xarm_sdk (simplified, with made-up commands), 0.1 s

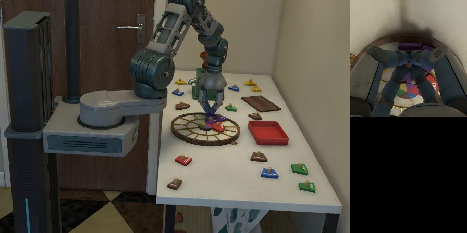R 452 350 53, 0 0 -100, 56 -83 0, 6, tips 0 -12 157, 13 0 157, 0 13 157, -13 0 157. Base. Camera 261 -1421 783, 3 92 -40, 100 0 6
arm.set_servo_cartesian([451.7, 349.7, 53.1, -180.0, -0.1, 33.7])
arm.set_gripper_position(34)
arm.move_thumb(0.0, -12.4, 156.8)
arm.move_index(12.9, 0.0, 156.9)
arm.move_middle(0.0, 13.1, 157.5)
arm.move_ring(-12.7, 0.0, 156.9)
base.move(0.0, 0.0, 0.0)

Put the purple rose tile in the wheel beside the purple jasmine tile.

arm.set_servo_cartesian([452.6, 349.5, 52.0, -180.0, -0.2, 33.6])
arm.set_gripper_position(0)
arm.move_thumb(0.0, -1.3, 150.7)
arm.move_index(-4.2, 0.0, 147.5)
arm.move_middle(0.0, -5.2, 146.9)
arm.move_ring(4.4, 0.0, 147.5)
